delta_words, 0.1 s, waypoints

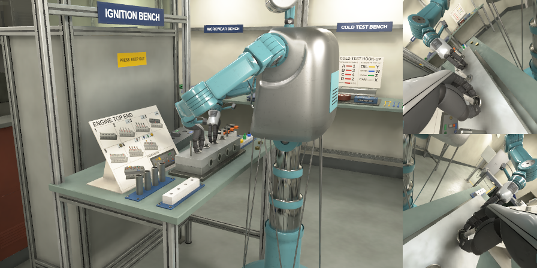R 61 467 1713, 0 100 1, -31 1 -95, 22, tips 15 28 124, 24 66 125, 6 66 126. L -17 466 1560, -1 100 -2, -33 -2 -94, 22, tips 15 -28 124, 24 -65 125, 6 -65 125. Base. Camera 572, 0 25 97, 100 0 0

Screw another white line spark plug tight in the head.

R left 1 up 1 near 2 ccw 26 close 1t500500500i500501500m500501500 L right 3 up 1 away 3 tipaway 1 ccw 25 open 1t500500500i500499500m500500500 B500500500
